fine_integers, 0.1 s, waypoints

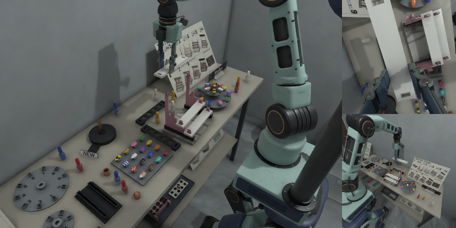R 542 -50 286, 4 0 -100, -100 -4 -4, 39. Base. Camera -26 653 796, 47 -60 -65, -79 -61 0
54217,-4996,28646,-22389,21610,-482,3866,0,0,0

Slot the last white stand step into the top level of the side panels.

49119,-5105,27846,-22230,21806,-569,3197,63,-37,2
